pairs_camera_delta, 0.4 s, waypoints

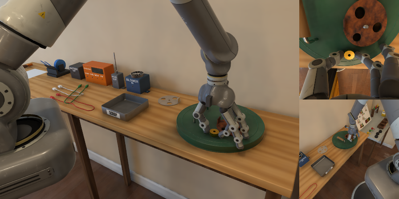R 221 104 768, 8 89 44, 80 21 -57, 29, tips 0 -27 175, 30 95 176, 0 26 178, -30 96 176. Camera 1379, -8 -89 -44

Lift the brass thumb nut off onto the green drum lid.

position x=+4 y=-36 z=-1 rotation rx=-1.0 ry=+1.1 rz=-1.2 grip=+13 thumb thumb_x=+0 thumb_y=-7 thumb_z=+0 index index_x=+0 index_y=+20 index_z=-11 middle middle_x=+0 middle_y=+6 middle_z=+0 ring ring_x=+0 ring_y=+20 ring_z=-12
